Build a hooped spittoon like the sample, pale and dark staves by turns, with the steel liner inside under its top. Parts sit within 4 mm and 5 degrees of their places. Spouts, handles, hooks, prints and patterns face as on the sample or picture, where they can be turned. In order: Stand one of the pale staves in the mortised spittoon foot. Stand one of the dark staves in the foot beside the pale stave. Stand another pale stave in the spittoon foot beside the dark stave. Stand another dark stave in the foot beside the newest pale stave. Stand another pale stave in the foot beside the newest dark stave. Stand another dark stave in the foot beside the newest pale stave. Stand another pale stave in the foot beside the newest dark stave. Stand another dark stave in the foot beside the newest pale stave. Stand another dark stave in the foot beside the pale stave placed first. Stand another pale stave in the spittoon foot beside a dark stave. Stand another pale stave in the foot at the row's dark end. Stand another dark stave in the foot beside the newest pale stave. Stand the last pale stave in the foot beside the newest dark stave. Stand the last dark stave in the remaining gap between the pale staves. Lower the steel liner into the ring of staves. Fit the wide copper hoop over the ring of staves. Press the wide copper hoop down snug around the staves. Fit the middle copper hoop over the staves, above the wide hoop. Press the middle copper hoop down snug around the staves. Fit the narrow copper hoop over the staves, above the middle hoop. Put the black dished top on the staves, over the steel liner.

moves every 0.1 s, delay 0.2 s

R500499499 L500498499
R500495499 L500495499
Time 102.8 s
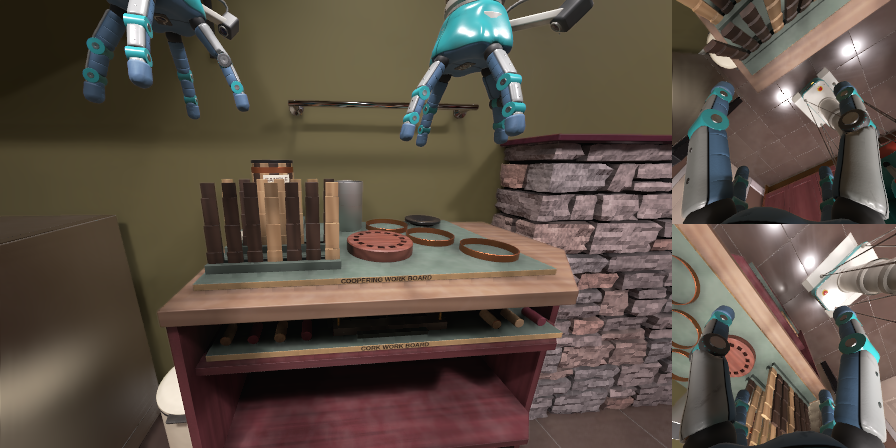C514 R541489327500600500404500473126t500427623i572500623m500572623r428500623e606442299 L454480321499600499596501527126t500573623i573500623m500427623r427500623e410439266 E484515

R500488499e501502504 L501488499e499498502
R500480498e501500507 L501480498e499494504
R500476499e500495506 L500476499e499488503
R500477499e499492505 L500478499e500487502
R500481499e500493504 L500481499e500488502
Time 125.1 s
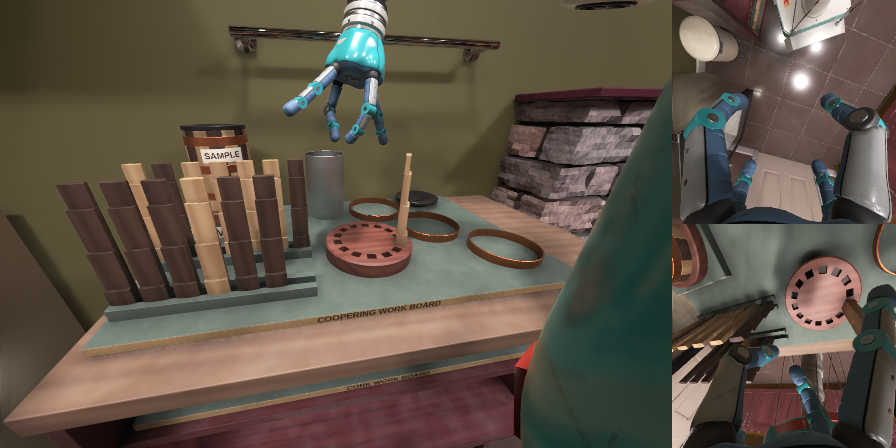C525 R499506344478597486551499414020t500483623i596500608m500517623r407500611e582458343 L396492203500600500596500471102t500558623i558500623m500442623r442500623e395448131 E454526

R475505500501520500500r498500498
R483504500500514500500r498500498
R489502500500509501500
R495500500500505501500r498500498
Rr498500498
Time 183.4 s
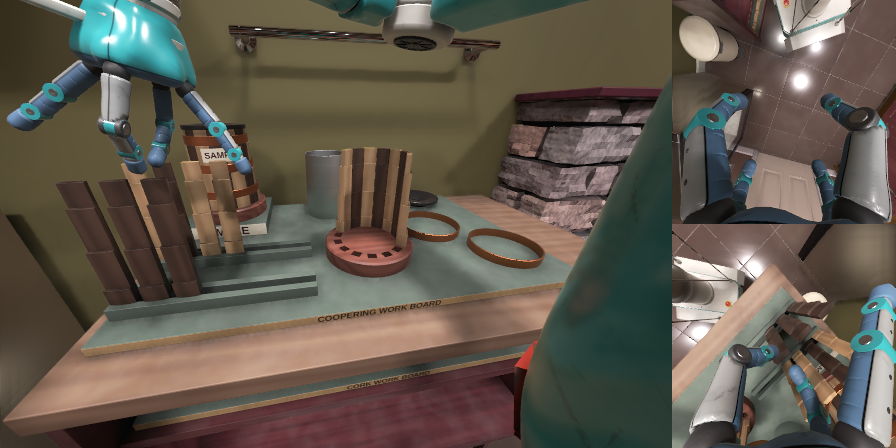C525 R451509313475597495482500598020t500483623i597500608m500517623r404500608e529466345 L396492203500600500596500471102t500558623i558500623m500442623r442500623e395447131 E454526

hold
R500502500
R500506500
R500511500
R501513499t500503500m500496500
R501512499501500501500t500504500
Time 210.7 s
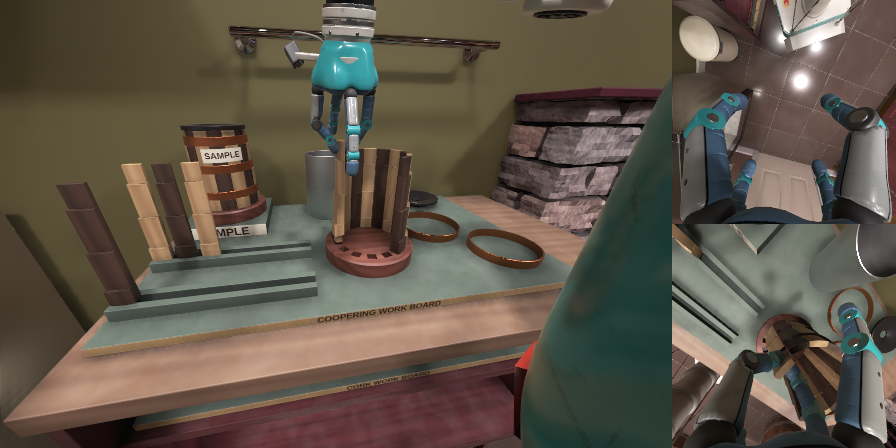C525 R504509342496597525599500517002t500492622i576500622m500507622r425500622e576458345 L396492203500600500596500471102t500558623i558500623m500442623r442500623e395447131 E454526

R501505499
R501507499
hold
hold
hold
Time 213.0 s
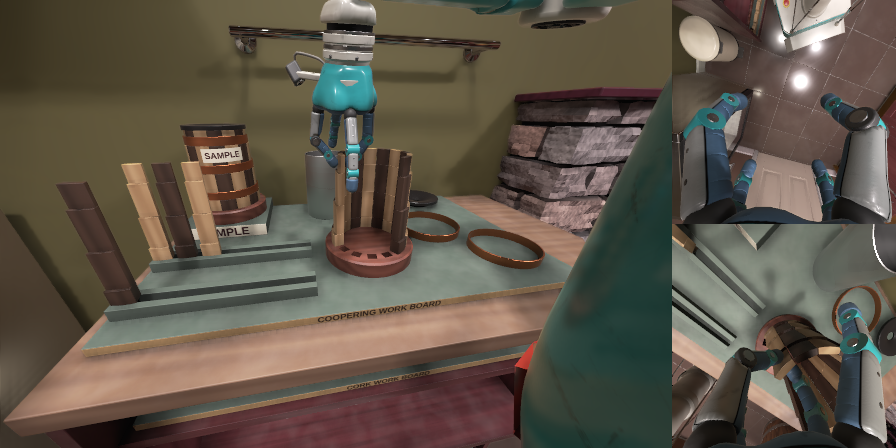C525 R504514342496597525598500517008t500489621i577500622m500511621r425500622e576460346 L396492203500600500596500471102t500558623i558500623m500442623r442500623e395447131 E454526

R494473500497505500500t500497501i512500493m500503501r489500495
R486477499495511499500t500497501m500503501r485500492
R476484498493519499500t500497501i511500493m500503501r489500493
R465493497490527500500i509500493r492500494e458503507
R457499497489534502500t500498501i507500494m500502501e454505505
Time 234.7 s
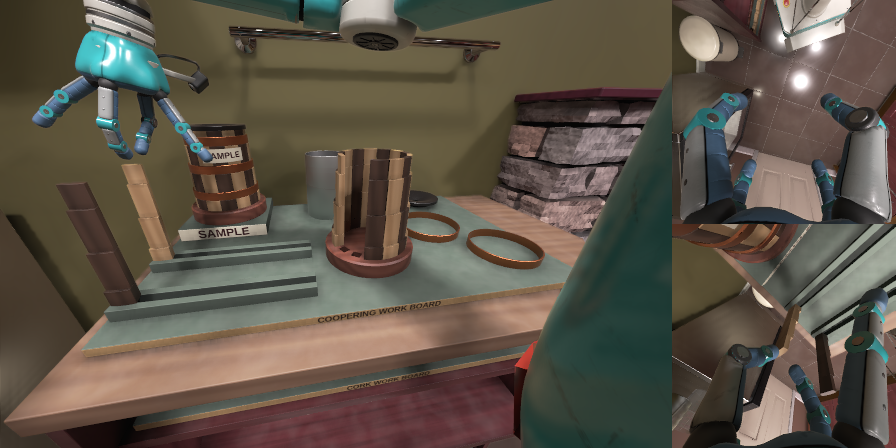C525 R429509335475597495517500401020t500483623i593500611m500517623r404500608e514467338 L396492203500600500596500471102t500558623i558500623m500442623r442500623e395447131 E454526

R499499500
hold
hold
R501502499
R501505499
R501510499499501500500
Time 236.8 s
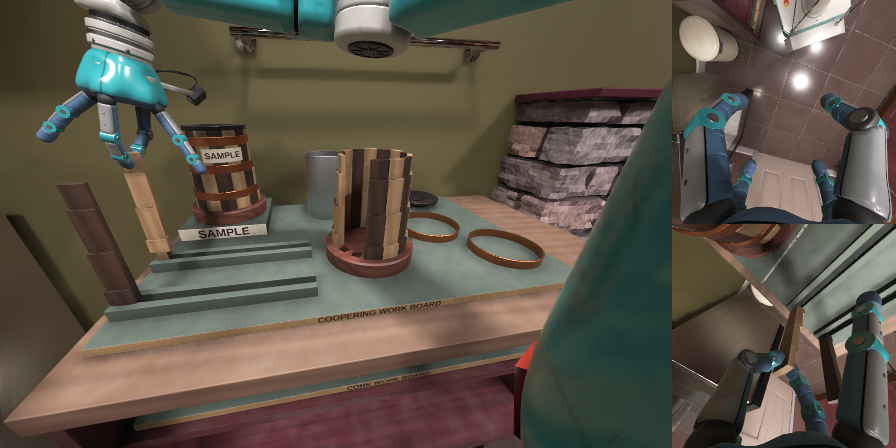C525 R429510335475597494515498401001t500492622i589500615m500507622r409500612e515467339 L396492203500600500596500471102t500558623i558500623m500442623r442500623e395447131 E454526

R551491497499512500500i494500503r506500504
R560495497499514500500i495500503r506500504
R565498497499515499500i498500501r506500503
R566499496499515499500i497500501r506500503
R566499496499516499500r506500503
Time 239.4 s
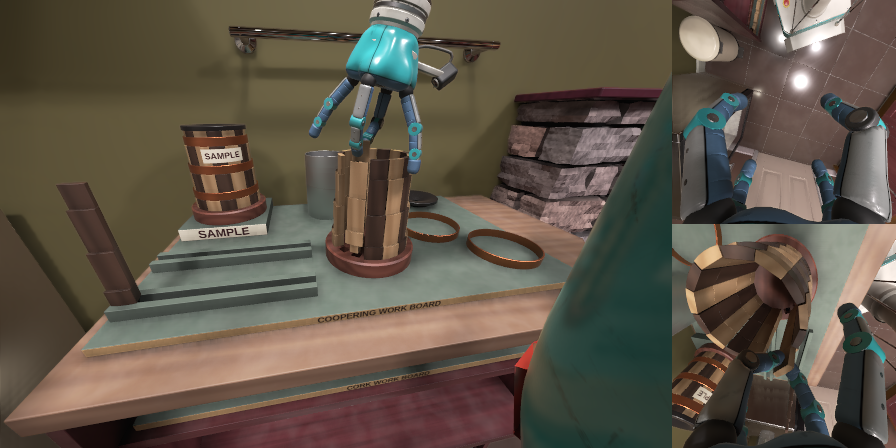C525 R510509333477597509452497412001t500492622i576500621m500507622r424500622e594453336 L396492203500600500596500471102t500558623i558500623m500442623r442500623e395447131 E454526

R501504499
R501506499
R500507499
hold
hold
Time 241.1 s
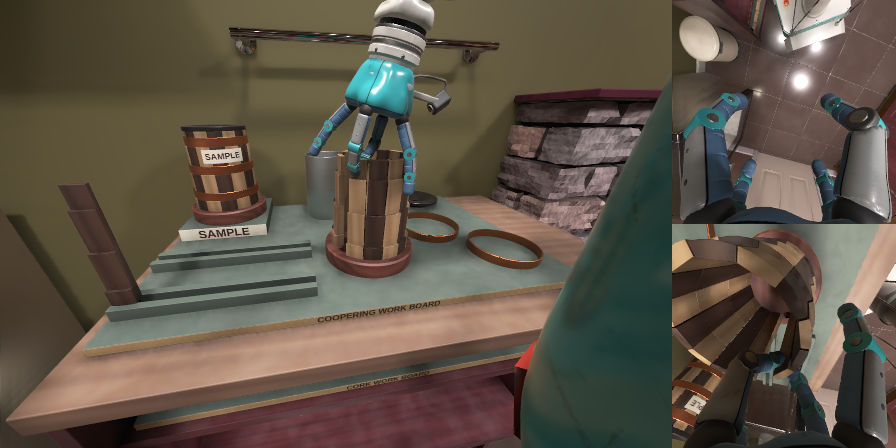C525 R510515333475596511453498412001t500493621i576500621m500507622r424500622e594455337 L396492203500600500596500471102t500558623i558500623m500442623r442500623e395447132 E454526

hold
R502505500t500515491m500476484
R503499499t500505497m500491495
R502499500t500499500m500501500
R501499500t500498500m500502500
R500493499t500497499m500502499
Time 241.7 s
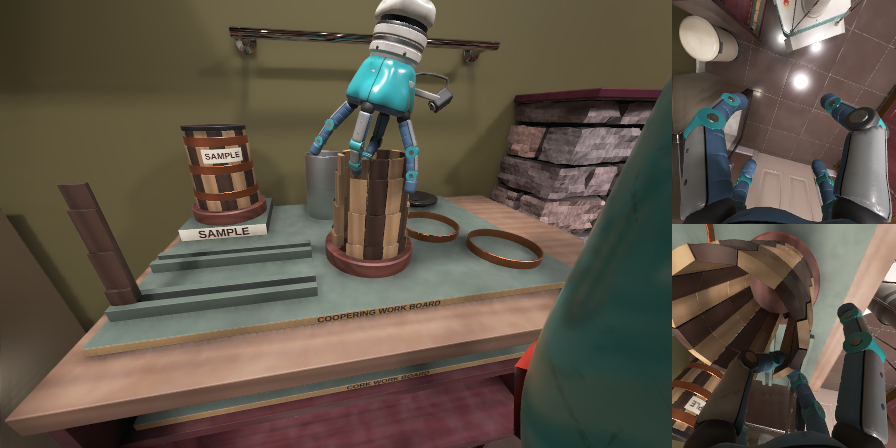C525 R511515333476597510452497412003t500491622i576500621m500508622r424500622e594454336 L396492203500600500596500471102t500558623i558500623m500442623r442500623e395447131 E454526

R499485499t500497499m500503499
R497477499500499499500t500494500i509500495m500506500r490500494
R492474498500498497500t500495501i514500492m500506501r486500491e487495506
R481478494498496495500t500497502r485500490
R469484492497493494500t500498501i509500494m500503501r488500492
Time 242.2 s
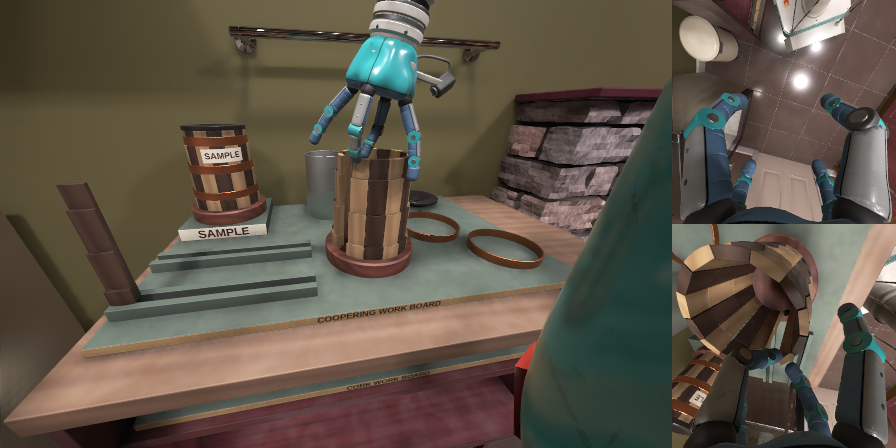C525 R510508332478597509453498412014t500486621i580500619m500513622r420500620e591453338 L396492203500600500596500471102t500558623i558500623m500442623r442500623e395447131 E454526

R454492488497489492500t500499501i507500495r492500494
R443498484497486490500i506500496r495500496
R437502482498485489500i505500496
R435504481499485489500r497500497
R435504480499485489500
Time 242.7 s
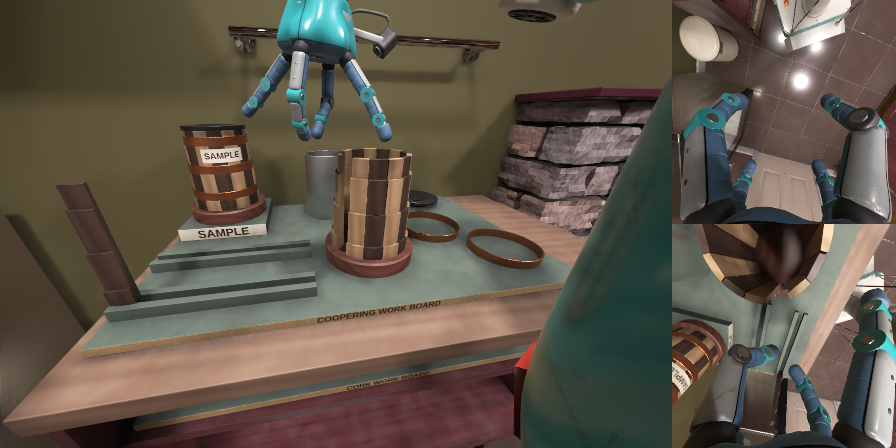C525 R487503327492600501470498405020t500483623i595500610m500517623r406500611e554460349 L396492203500600500596500471102t500558623i558500623m500442623r442500623e395447131 E454526

R435505480499485489500i502500498
R435506479500484490500i502500498r498500498e420497467
R438506480501485490500e427490458
R447505483501487492500e438493456
R458505485501489494500e452494458
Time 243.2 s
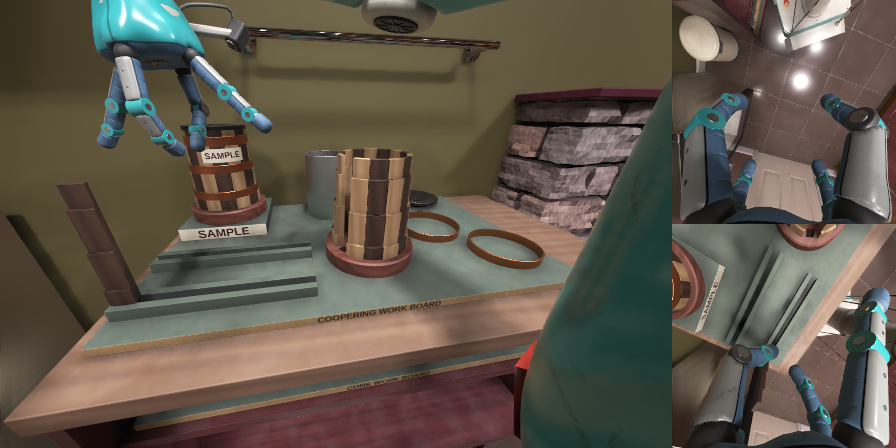C525 R452506317513599499498499400020t500483623i594500611m500517623r406500611e510460335 L396492203500600500596500471102t500558623i558500623m500442623r442500623e395447131 E454526

R469505489501491495500i502500498r498500498e465494463
R477503492501493497500
R484502494501496498500
R489501496501497499500i502500498r498500498
R495500498
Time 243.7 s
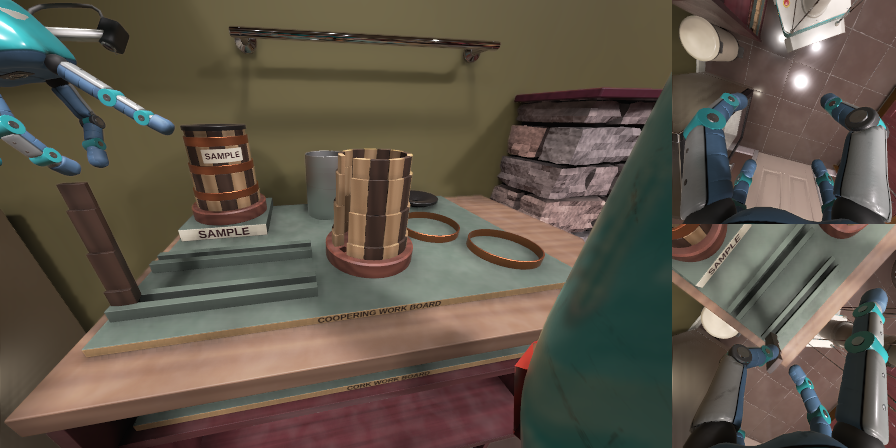C525 R434509311524597503515499401020t500483623i592500612m500517623r407500612e491458316 L396492203500600500596500471102t500558623i558500623m500442623r442500623e395447131 E454526

Ri502500498
Ri502500498r498500498
Ri502500498
R500499499r498500498
R500502499
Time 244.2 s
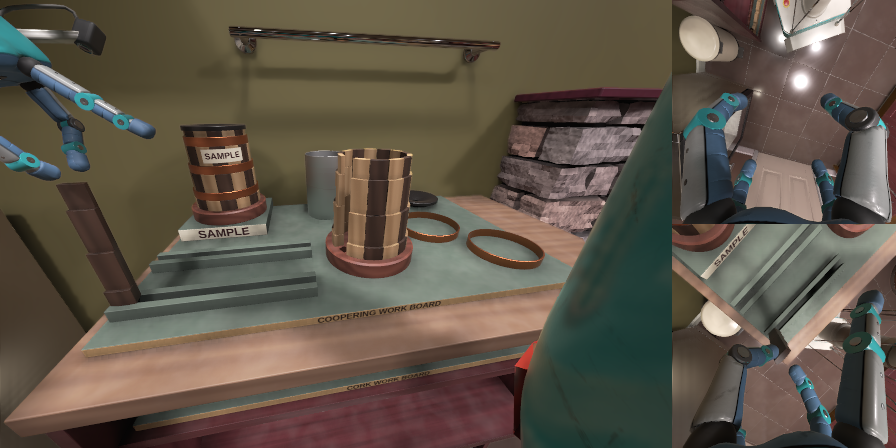C525 R431509310525597504517500401020t500483623i590500614m500517623r409500613e490459314 L396492203500600500596500471102t500558623i558500623m500442623r442500623e395447131 E454526

R501506499i504500497
R501511498
R501513498499501500500t500504500i506500495m500496500r494500495
R501511498t500505500
R501508499t500505500i503500497m500495500
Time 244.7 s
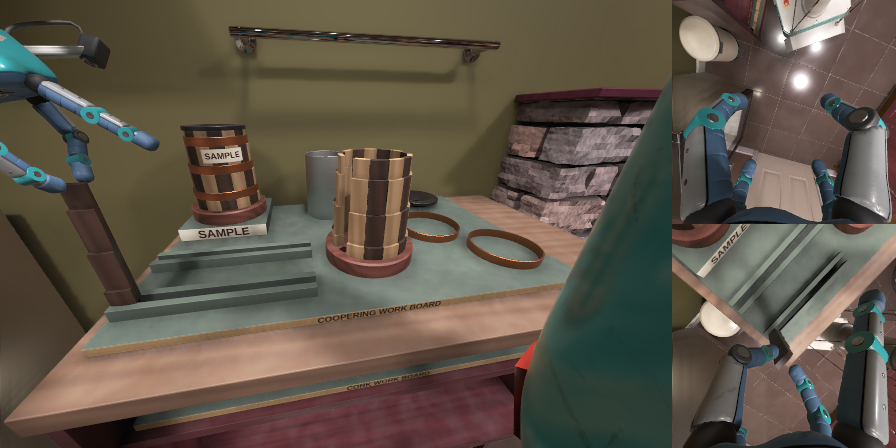C525 R431514310525597504517499401019t500484623i593500611m500517623r409500613e490461315 L396492203500600500596500471102t500558623i558500623m500442623r442500623e395447131 E454526

R501504499t500505500m500495500
Rt500505500m500495500
Rt500505500m500495500
Rt500505500m500495500
Rt500505497i502500498m500492496
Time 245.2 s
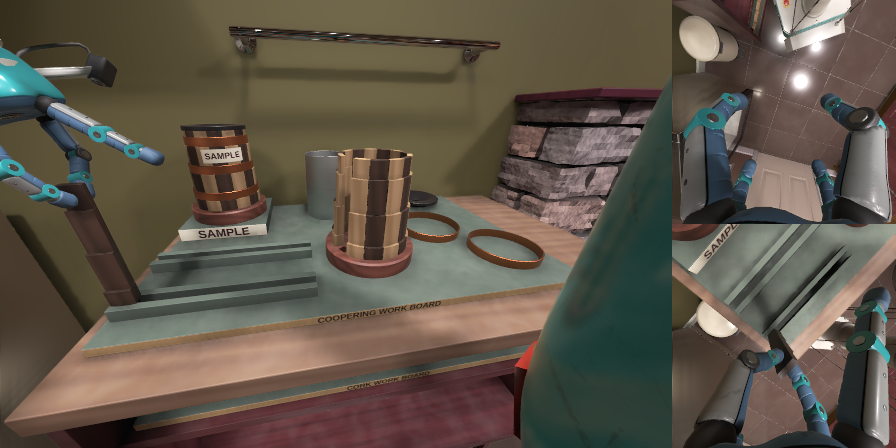C525 R432517310525597503516499401006t500491624i594500611m500510624r404500609e490463315 L396492203500600500596500471102t500558623i558500623m500442623r442500623e395447131 E454526

R500498500t500513491i500500499m500480486r502500502
R500493500t500520484i498500502m500470475r505500504
R501486499500501500500t500521483i496500503m500470474r507500506
R505480500500502500500t500522484i496500503m500470475
R510477503500504500500t500521485i496500503m500470476r505500504
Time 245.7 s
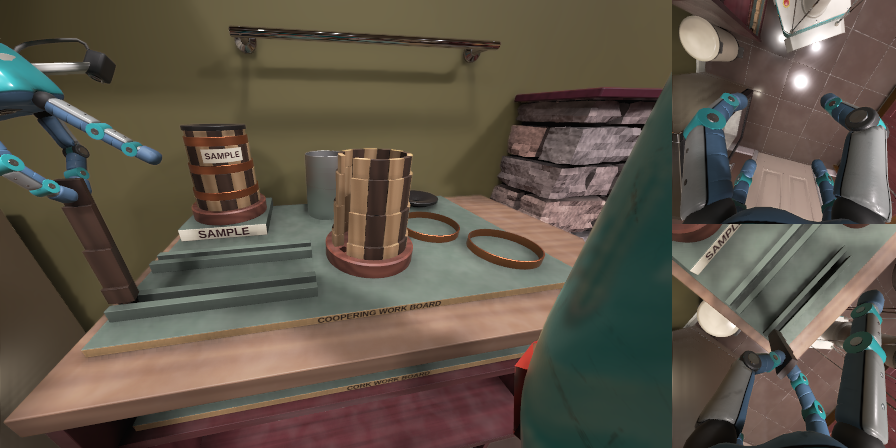C525 R431514310525597503516499401002t500493622i590500614m500508622r408500612e490461315 L396492203500600500596500471102t500558623i558500623m500442623r442500623e395447131 E454526

R519481506500508500500i495500503r505500504
R530486510500512500500e527483528
R543492515499518499500e540484537
R553495518499523499500i496500502r502500501
R559499519499525500500i495500503
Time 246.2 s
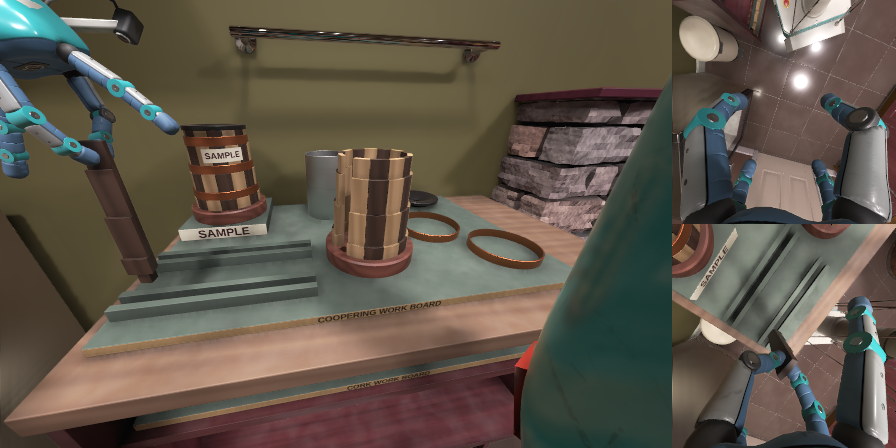C525 R445506314525597498497499400001t500493622i584500618m500508622r414500617e502453327 L396492203500600500596500471102t500558623i558500623m500442623r442500623e395447131 E454526

R560500520500526500500
R561500519500526499500i496500502r503500502
R561500519499526499500
R559501520499525500500
R556500520500524500500
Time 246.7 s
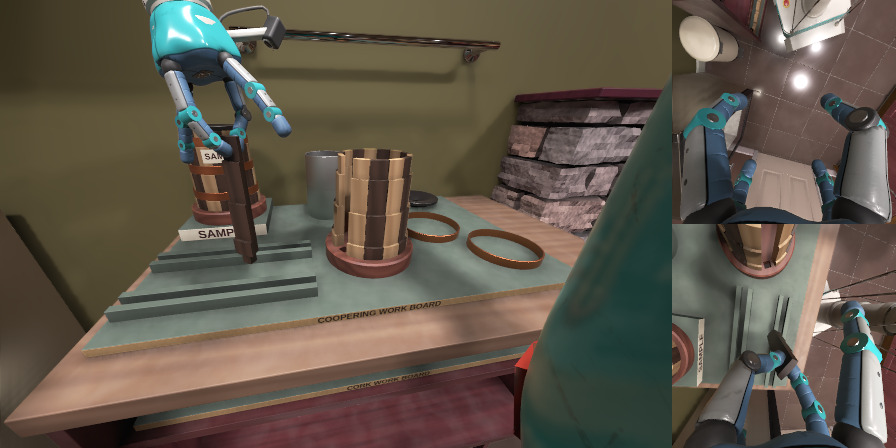C525 R476507324521597486451498413001t500493622i578500621m500508622r417500619e535451345 L396492203500600500596500471102t500558623i558500623m500442623r442500623e395447131 E454526

R547500516500520500500i498500501r500500499
R537500513500515500500
R526500512500511499500r501500500
R519500510499508499500i499500500r504500502
R514500507499506500500r506500503
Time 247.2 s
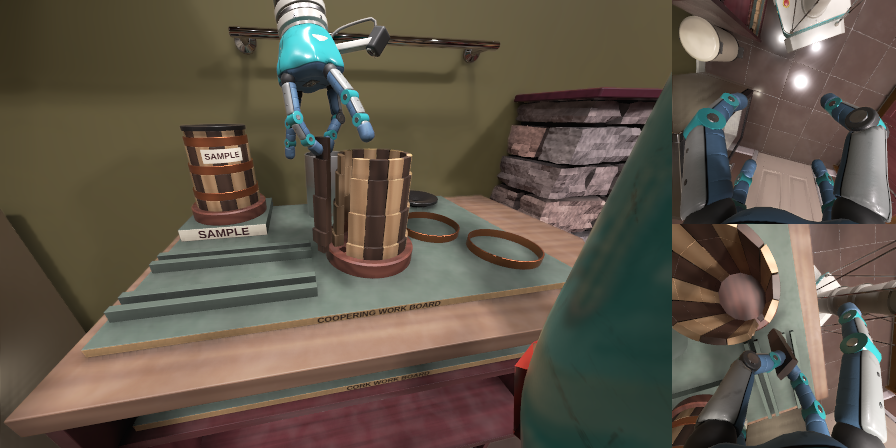C525 R499508332515597480425498434001t500493622i576500622m500508622r419500619e562450346 L396492203500600500596500471102t500558623i558500623m500442623r442500623e395447131 E454526

R510499505500504500500
R505498503
R502499501
hold
hold
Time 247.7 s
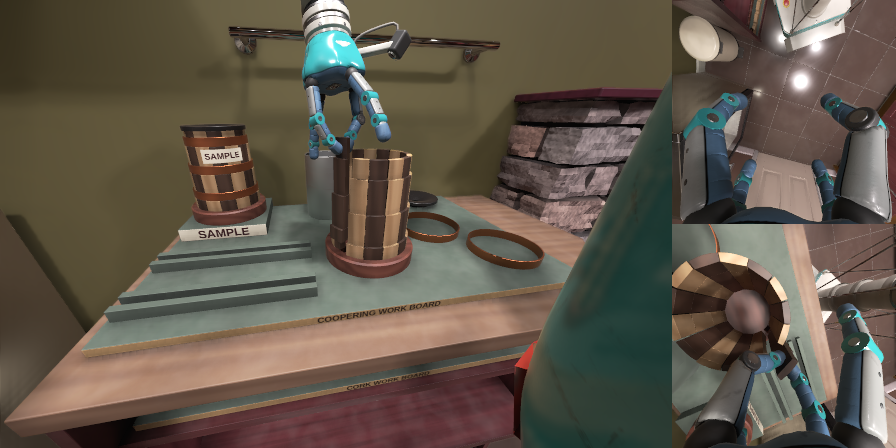C525 R504508334514597478420498440001t500493622i575500622m500508622r424500622e568450345 L396492203500600500596500471102t500558623i558500623m500442623r442500623e395447131 E454526

hold
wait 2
R503500502500501500500
R505501504501502501500
R506502505501502501500
R505502504
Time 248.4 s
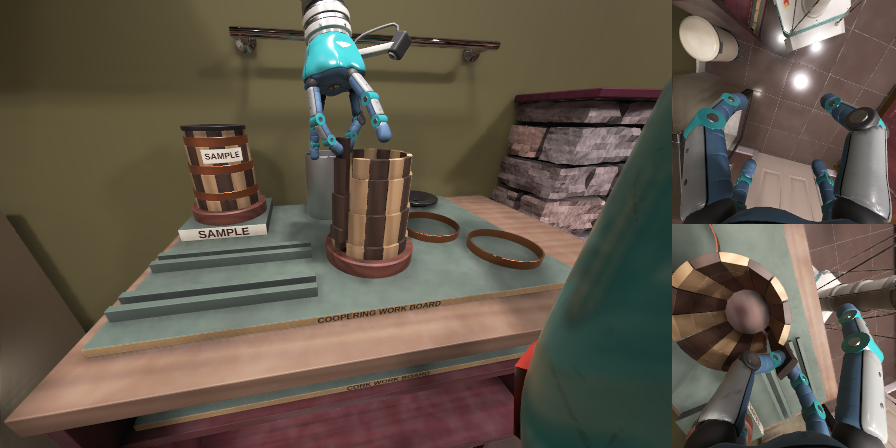C525 R505508335514597478420498440001t500493622i575500622m500508622r425500622e569450345 L396492203500600500596500471102t500558623i558500623m500442623r442500623e395447131 E454526

R503502502
R501502500
R500503500
R500504500
R500506499
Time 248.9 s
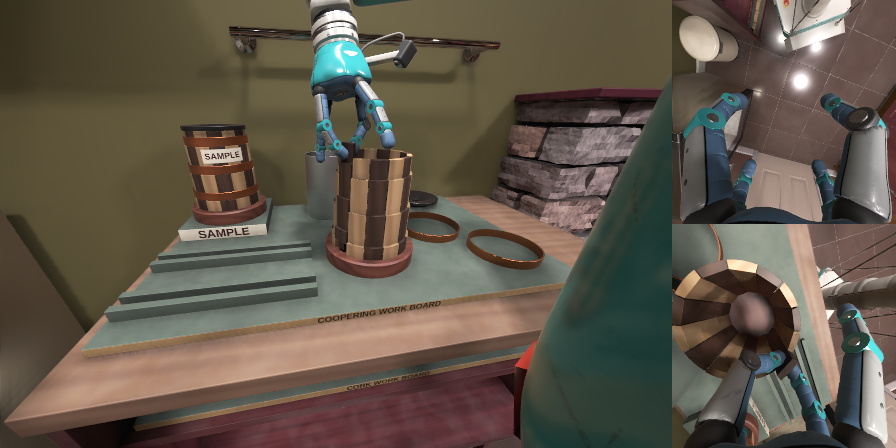C525 R506510337513597479419498441001t500493622i575500622m500508622r425500622e570451345 L396492203500600500596500471102t500558623i558500623m500442623r442500623e395447131 E454526

R501507499
hold
hold
R501504500
hold
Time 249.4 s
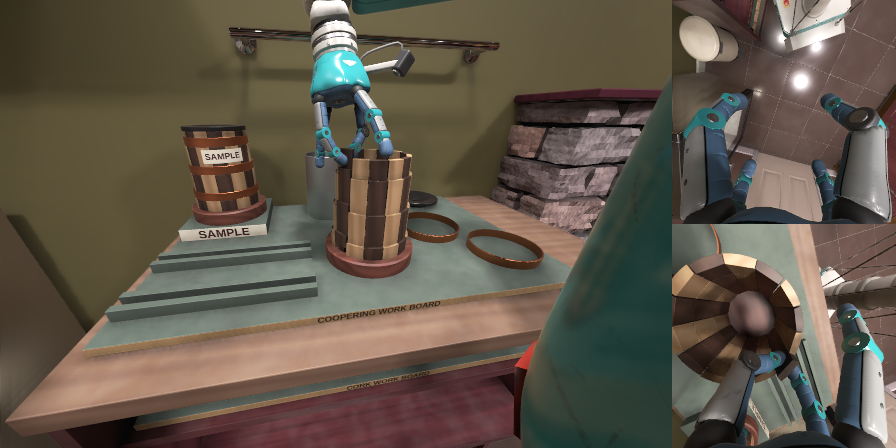C525 R506512337512597479419498441001t500493622i575500622m500508622r425500622e570452345 L396492203500600500596500471102t500558623i558500623m500442623r442500623e395447131 E454526

hold
R502507499
R502511499
R502514499
R502516499
R502518500
R503519500
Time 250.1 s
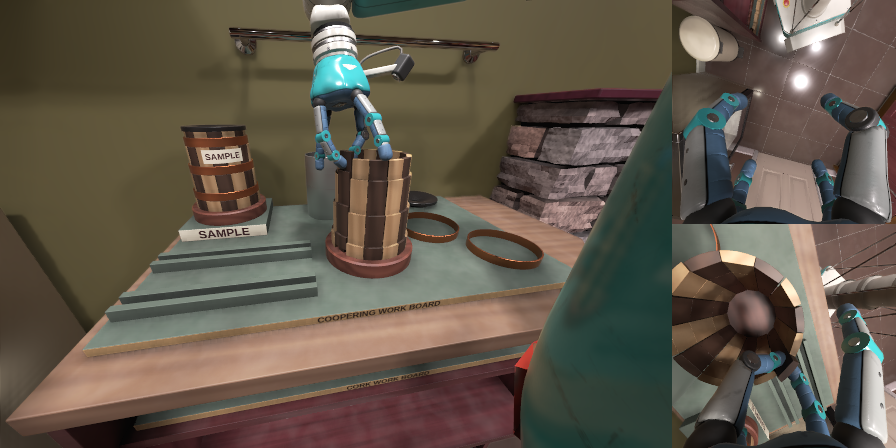C525 R506514337512597479419497441001t500493622i575500622m500508622r425500622e570453346 L396492203500600500596500471102t500558623i558500623m500442623r442500623e395447131 E454526

hold
hold
hold
R502505500t500511494m500483490
R502499501t500501500m500499500
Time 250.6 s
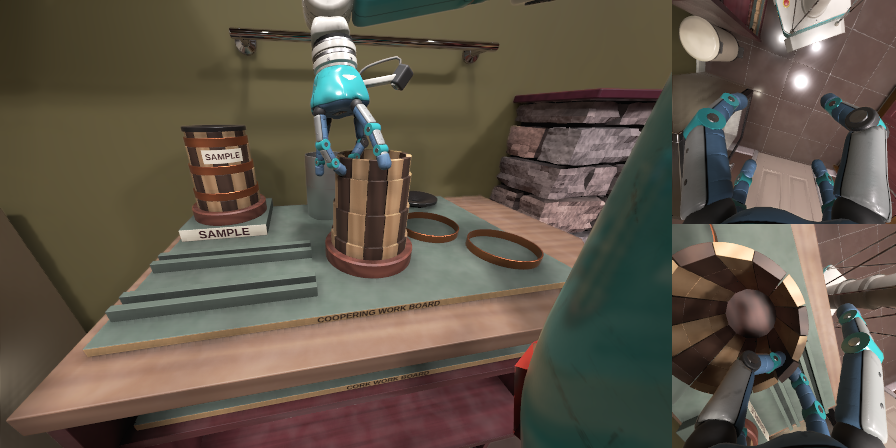C525 R506516337512597479419497441001t500494621i575500622m500508622r425500622e570453346 L396492203500600500596500471102t500558623i558500623m500442623r442500623e395447132 E454526

R501499501t500499500m500501500
R501499500t500498499m500502499
R501495499t500496499m500502499
R501488499t500493500i506500497m500505500r494500497
R501477500t500493501i512500494m500506500r488500494
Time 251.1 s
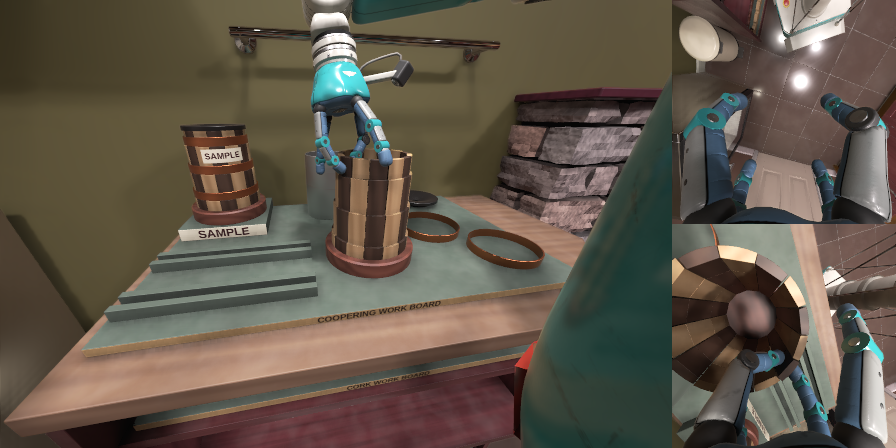C525 R506515337513597479419498441008t500491622i575500622m500512622r425500622e570453346 L396492203500600500596500471102t500558623i558500623m500442623r442500623e395447131 E454526

R501471500i512500493m500504500r486500492e501487496
R500475499i511500493m500502501r487500491
R500483499t500499501i510500493m500501501r492500493
R501491500i508500494r493500494
Ri505500496
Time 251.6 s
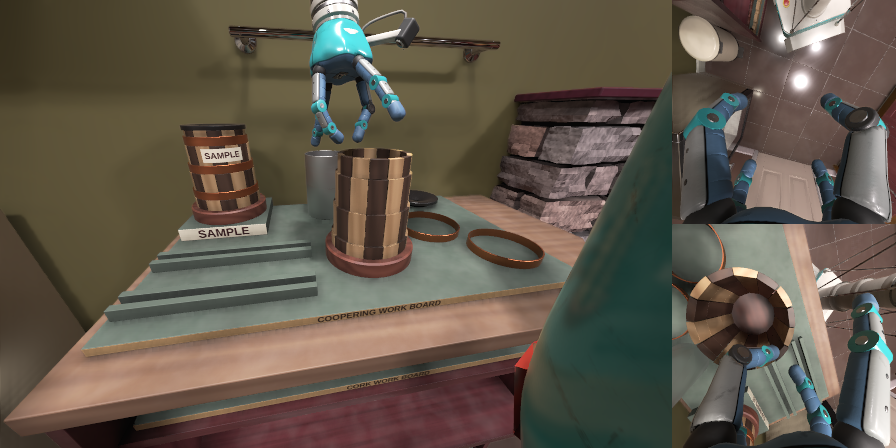C525 R506503337513597479419498441020t500484623i591500613m500517623r410500614e571448344 L396492203500600500596500471102t500558623i558500623m500442623r442500623e395447131 E454526

R500499499
Ri502500498
Ri501500499r497500497
Rr497500497
Rt500497501i500500499m500503501r498500498
Rt500484504i495500504m500516504r503500502
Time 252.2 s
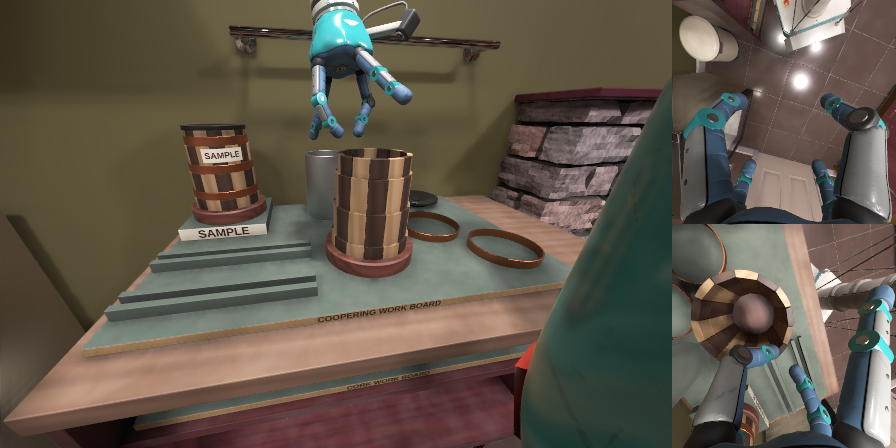C525 R506503336513597479419498441020t500483623i595500610m500517623r407500611e571448344 L396492203500600500596500471102t500558623i558500623m500442623r442500623e395447131 E454526

Rt500465505i487500509m500536505r512500508
Rt500454500i482500510m500547500r517500510
Rt500461496i485500508m500541496r515500508
Rm500525494r508500503
Rt500490497r502500500
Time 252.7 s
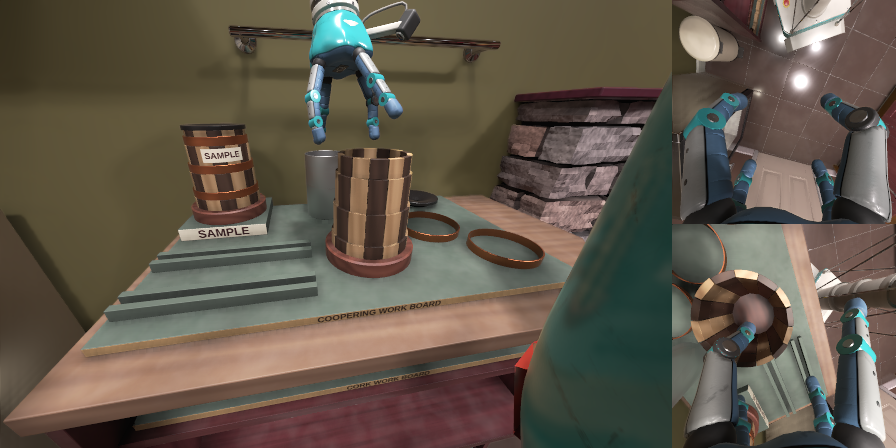C525 R506503336513597479419498441111t500437627i576500622m500561627r426500624e571448344 L396492203500600500596500471102t500558623i558500623m500442623r442500623e395447131 E454526

Rr498500498
Rr496500497
R500497501t500505499i494500500m500495500r501500497
R500494503501500500500
R498493509503500501500m500495500
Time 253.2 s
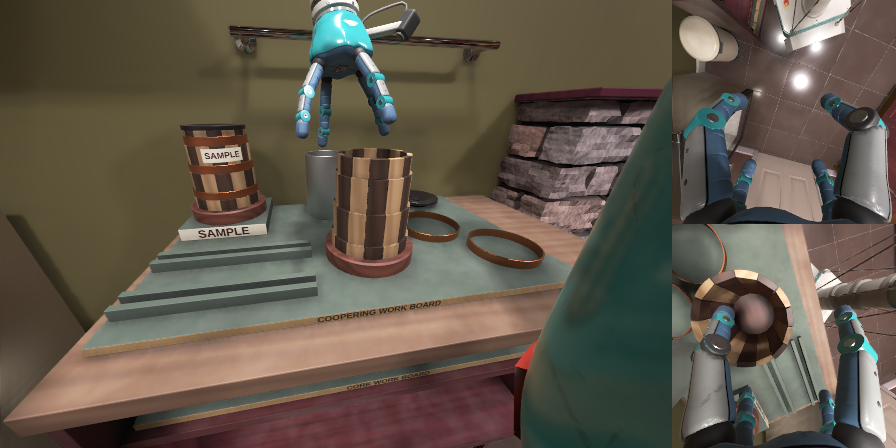C525 R506502337513597479419498441126t500429624i571500624m500571623r431500626e571448344 L396492203500600500596500471102t500558623i558500623m500442623r442500623e395447131 E454526

R496496519506500503500t500504500i497500500m500496500
R494499531509500504500t500504500i496500500m500496500r502500499
R491502543511499504500m500496499r504500499
R488504552512499504500t500503500i496500500m500496500r504500500
R487506557512499505500t500503500i496500500m500496500r504500500
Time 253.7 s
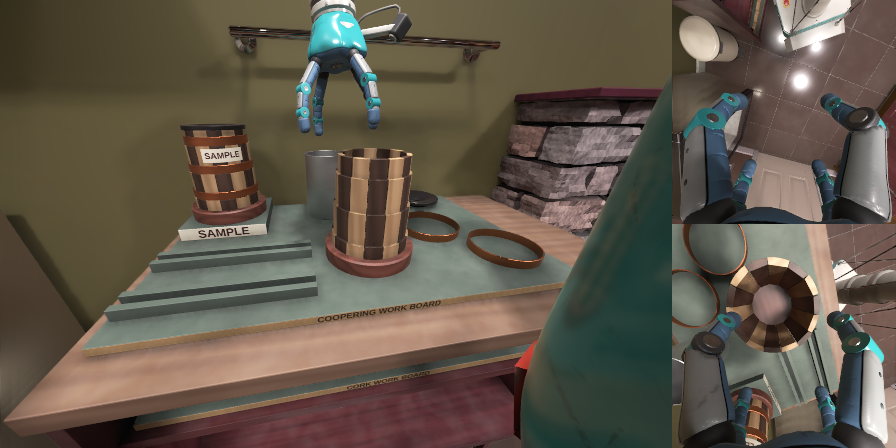C525 R503501350508599491419501441113t500436623i564500624m500563623r436500623e569448344 L396492203500600500596500471102t500558623i558500623m500442623r442500623e395447131 E454526

R488508557513499505500t500503500m500495500r505500500
R490512555513499505500t500503500i497500500
R491514547512499505500t500503500i496500500m500495500r505500500
R493514538510500504500t500503500m500495500r505500500
R495511528508500503500t500503500i496500500m500495500r505500500
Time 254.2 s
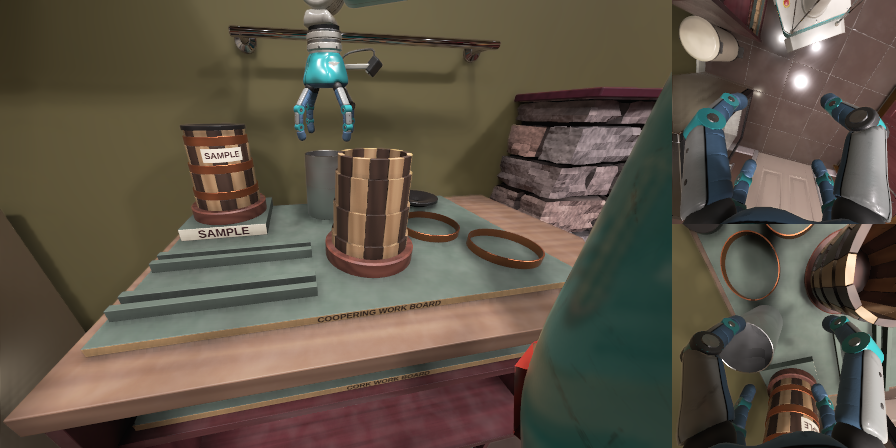C525 R497507380500599513420508440102t500441623i559500624m500557623r442500623e564452347 L396492203500600500596500471102t500558623i558500623m500442623r442500623e395447131 E454526

R497509522506500502500t500503500i496500500m500495500r505500500e495503501
R498506515504500502500t500503500i496500500m500495500r505500500
R498504511503500502500t500503500i496500500m500495500r505500500
R499502507502500501500t500504500i496500500m500495500r505500500
R500500503t500504500i496500500m500495500r505500500
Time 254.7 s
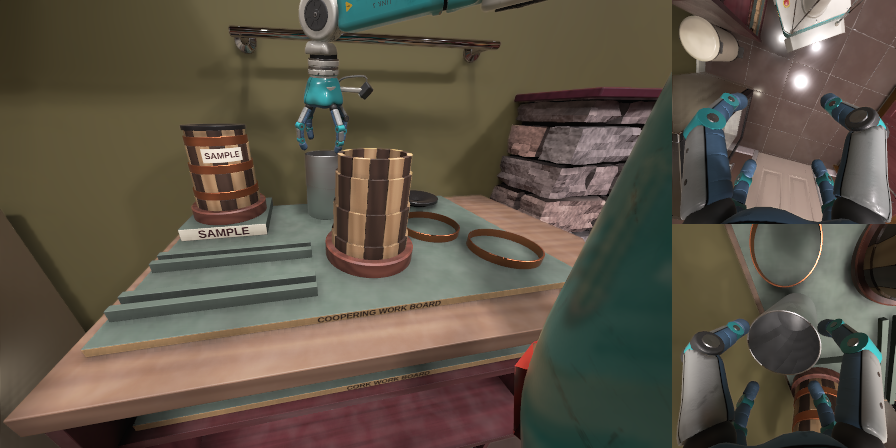C525 R495512392496597522420510441090t500446623i553500624m500549623r449500623e561455347 L396492203500600500596500471102t500558623i558500623m500442623r442500623e395447131 E454526

Rt500504500i496500500m500495500r505500500
Rt500504500i496500500m500495500r505500500
Rt500504500i496500500m500495500r505500500
Rt500503500i496500500m500495500r505500500
Rt500504500i495500500m500495500r505500500
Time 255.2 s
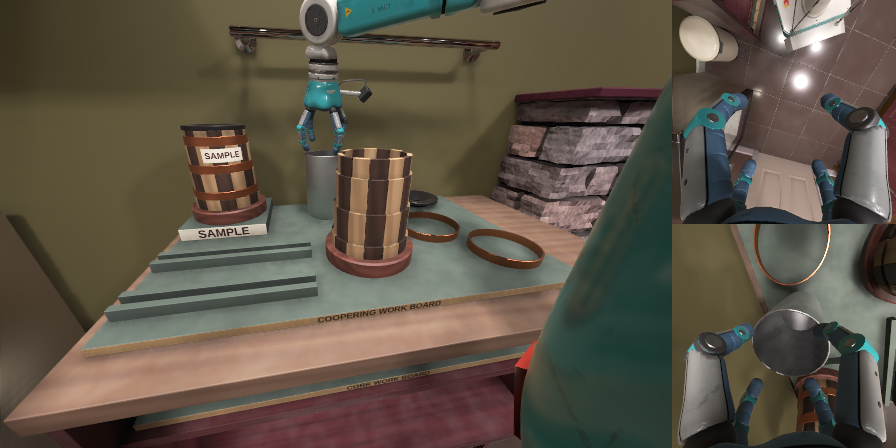C525 R495513393496597523420511441077t500452623i548500623m500542623r456500623e560455348 L396492203500600500596500471102t500558623i558500623m500442623r442500623e395447131 E454526

Rt500505500i495500500m500495500r505500500
Rt500505500i495500500m500495500r505500500
Rt500505500i495500500m500495500r505500500
Rt500505500i495500500m500495500r505500500
Rt500505500i495500500m500495500r505500500
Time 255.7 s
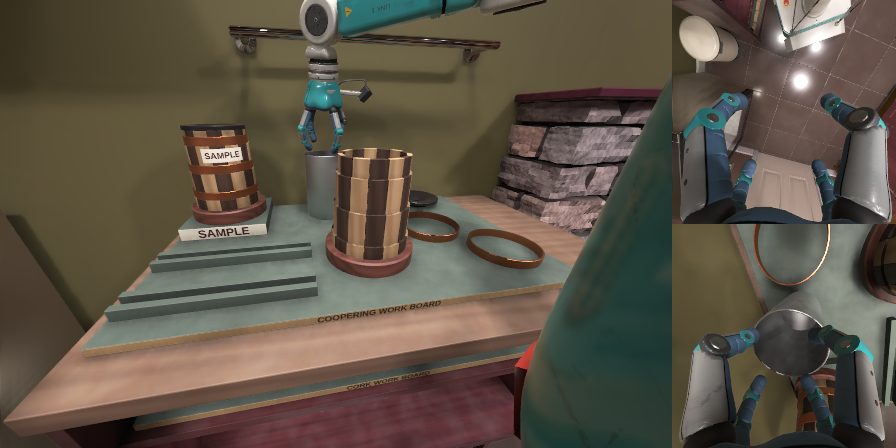C525 R495513393496597523420511441064t500458623i541500624m500536623r463500623e561455348 L396492203500600500596500471102t500558623i558500623m500442623r442500623e395447131 E454526

Rt500505500i495500500m500495500r505500500
Rt500505500i494500500m500495500r505500500
Rt500505500i494500500m500495500r505500500
Rt500505500i494500500m500495500r505500500
Rt500505500i494500500m500495500r505500500
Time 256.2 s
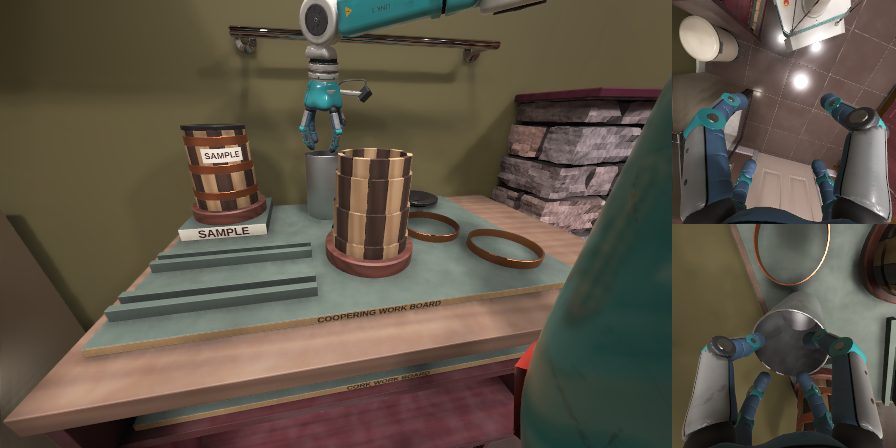C525 R495513393496597523420511441049t500466623i534500624m500529623r470500623e561455348 L396492203500600500596500471102t500558623i558500623m500442623r442500623e395447131 E454526

Rt500505500i494500500m500495500r505500500
Rt500505500i494500500m500495500r505500500
Rt500505500i494500500m500495500r505500500
Rt500505500i494500500m500495500r505500500
Rt500505500i494500500m500495500r505500500
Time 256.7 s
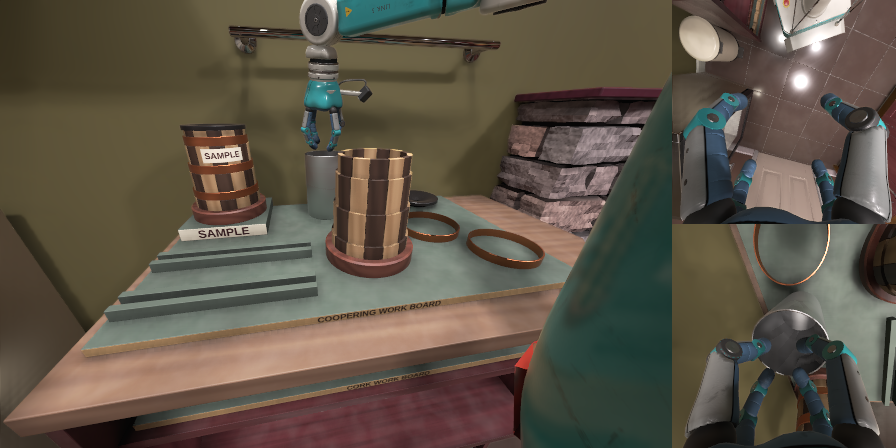C525 R495513393496597523420511441034t500474623i525500624m500522623r477500623e561455348 L396492203500600500596500471102t500558623i558500623m500442623r442500623e395447131 E454526

Rt500505500i494500500m500495500r505500500
Rt500505500i494500500m500495500r505500500
Rt500505500i494500500m500494500r505500500
Rt500505500i493500499m500494500r506500500
Rt500505500i493500499m500494500r506500500
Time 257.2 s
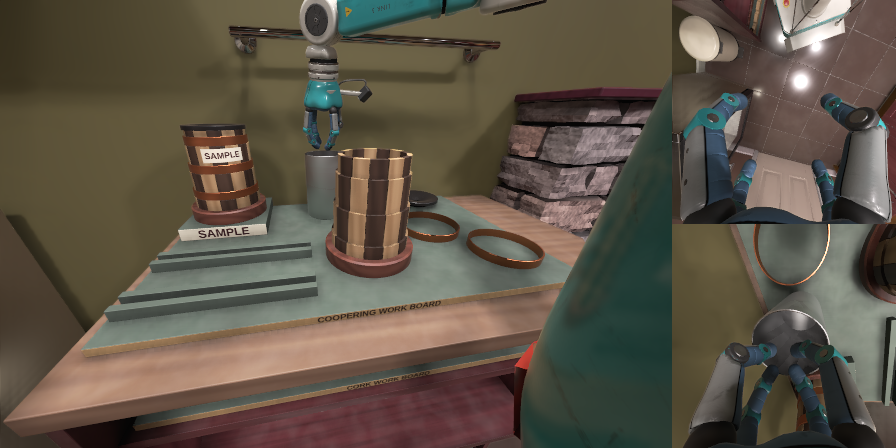C525 R495513393496597523420511441019t500482623i517500624m500515624r484500623e561455348 L396492203500600500596500471102t500558623i558500623m500442623r442500623e395447131 E454526

Rt500505500i494500500m500494500r506500500
Rt500505500i495500500m500494500r506500500
Rt500505500i495500500m500494500r506500500
Rt500505500i494500499m500495499r506500499
Rt500505500i494500500r506500499
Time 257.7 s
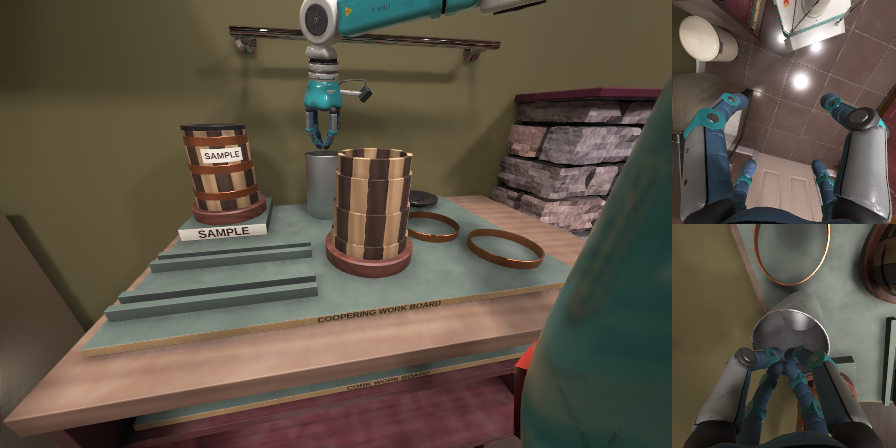C525 R495513393496597523420511441005t500489623i509500624m500507624r491500624e561455348 L396492203500600500596500471102t500558623i558500623m500442623r442500623e395447131 E454526

R500504500t500505500i494500499
R500511500t500505499i496500498r504500498
R501520501496500499500t500506497i491500495m500490495r510500495
R501527501491500498500i490500495
R500529501488500498500r510500495
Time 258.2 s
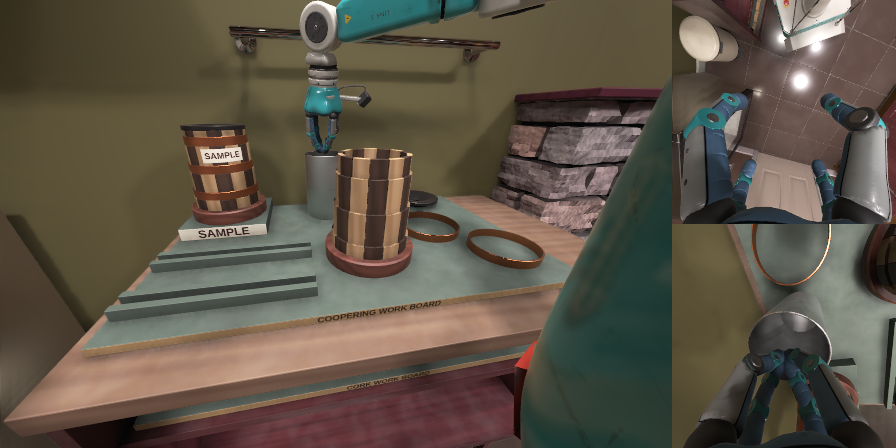C525 R495518393497598521420510441001t500493624i507500625m500507625r493500625e559457348 L396492203500600500596500471102t500558623i558500623m500442623r442500623e395447131 E454526

R500528501487500498500
R500522500489500498500
R500515499493500499500
R500508500497500500500t500501498i496500497m500496497r505500497
R501504500499500500500t500494499i505500498m500505498r495500498
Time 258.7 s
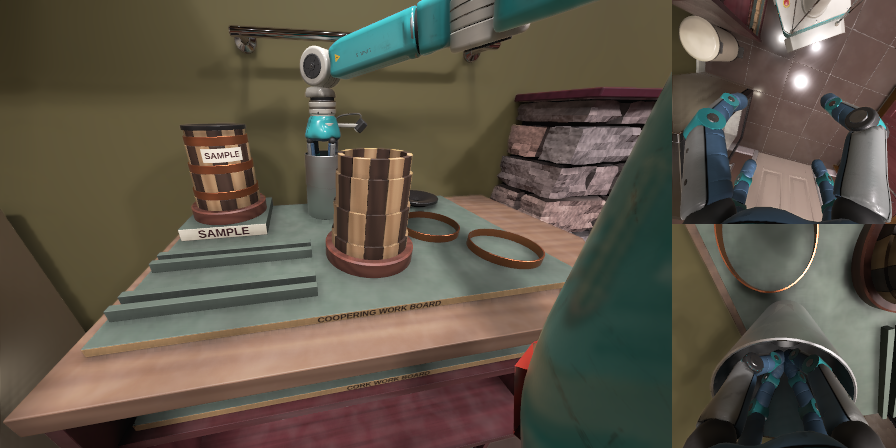C525 R495531393500600501420500440000t500493624i507500625m500507625r493500625e551466349 L396492203500600500596500471102t500558623i558500623m500442623r442500623e395447131 E454526

Rt500489499i512500498m500512498r488500498
Rt500490500i512500499m500513499r487500499
Rt500487501i509500500m500517501r485500500
Rt500484503i512500502m500521502r481500501
Rt500481503i514500502m500524502r478500501
Rt500478504i517500503m500528503r475500502
Rt500475504i519500503m500531503r472500502
Rt500472504i521500503m500535503r469500502
R501495499504500500500t500470503i523500503m500538502r467500501
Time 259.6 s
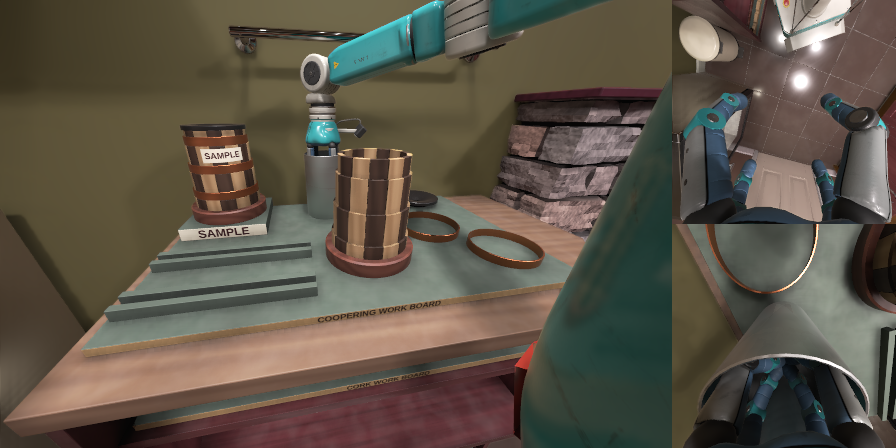C525 R495533393500600500420500440000t500494620i509500621m500504620r494500621e551467349 L396492203500600500596500471102t500558623i558500623m500442623r442500623e395447131 E454526

R501492498507500501500t500469503i525500503m500541502r464500501
R500489498509500502500i528500503r462500501
R500488499509500502500t500468504i530500503m500541502
R501485499506500501500i532500503m500541501r462500500
R501482498i535500503
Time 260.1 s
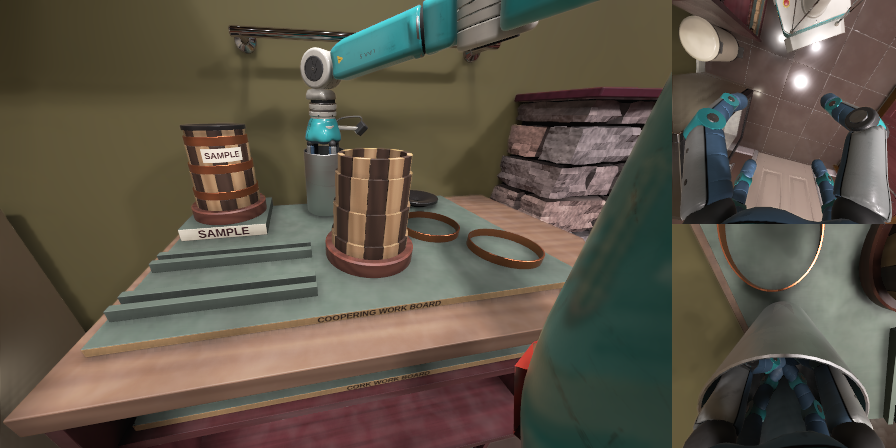C525 R495530393498599512420506440000t500494619i509500620m500504619r494500621e556464349 L396492203500600500596500471102t500558623i558500623m500442623r442500623e395447131 E454526

R502476494t500467504i537500503
R504470489499500500500i538500503m500541501
R508459483498499500500r462500500
R512451478497499500500t500467503r463500499
R514444475497499499500i538500502m500540500
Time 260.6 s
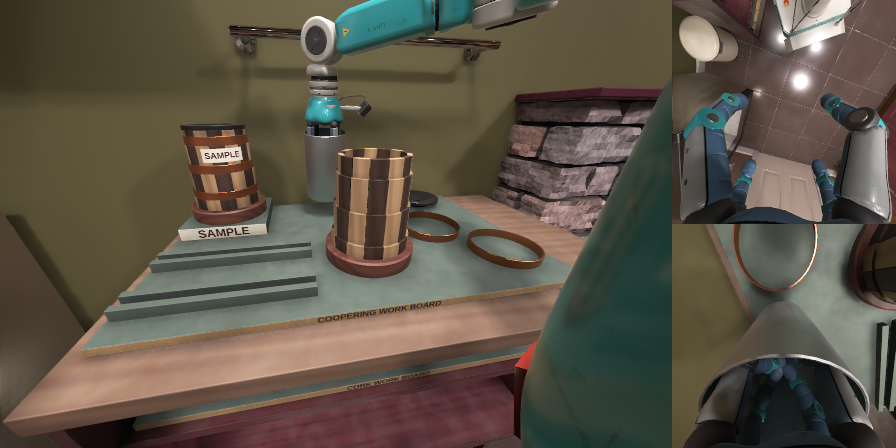C525 R497516389498599513420506440000t500494619i509500621m500504619r494500620e561457348 L396492203500600500596500471102t500558623i558500623m500442623r442500623e395447131 E454526

R515440473496499499500t500466503e517474491
R516442471496499499500r463500499
R517447470496500499500m500539500r464500499
R517461467496500499500t500465504
R517474464i539500503
